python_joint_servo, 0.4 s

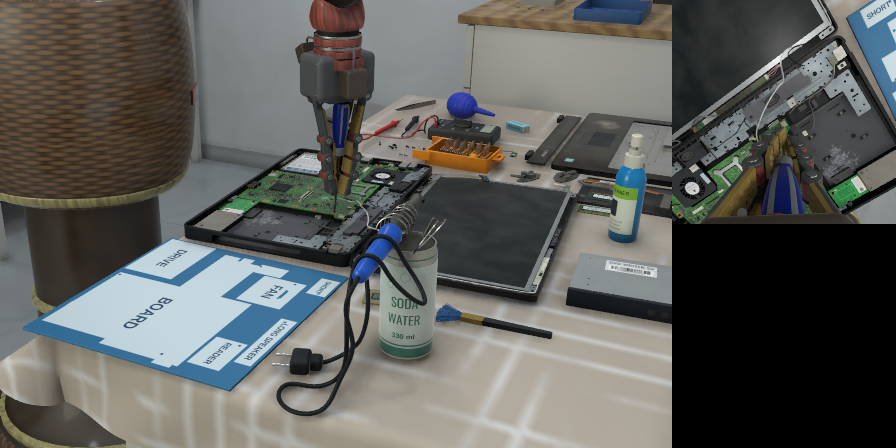R joints 40 31 39 87 0 23 16, 443 -348 63, 0 0 -100, -83 -56 0, 10. Torso joints 265. Base. Camera 416 -1443 457, 2 92 -39, 100 -2 1
arm.servo_j([0.703, 0.533, 0.683, 1.525, 0.005, 0.400, 0.273])
arm.gripper.move(0.010)
torso.move(0.265)
base.move(0.000, 0.000, 0.000)

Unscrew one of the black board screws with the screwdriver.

arm.servo_j([0.693, 0.534, 0.684, 1.524, -0.007, 0.401, -0.639])
arm.gripper.move(0.001)
